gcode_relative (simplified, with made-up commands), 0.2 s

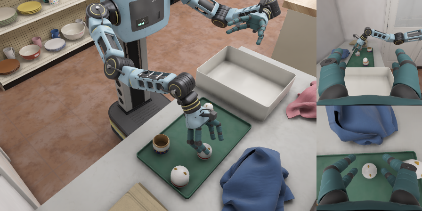R 750 -234 882, 61 6 -79, 9 -100 0, 57, tips 19 -37 131, 19 37 131, -19 36 131, -19 -37 131. L 545 153 1054, 14 -99 -7, -99 -14 -3, 112, tips 19 66 131, 19 -66 131, -19 -66 131, -19 66 131. Camera 1036 -665 1589, -55 42 -72, 63 78 -2

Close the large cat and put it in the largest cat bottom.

T1 G91 G1 X0.3 Y0.4 Z-15.6 A0.0 B0.0 C0.0 S58.0
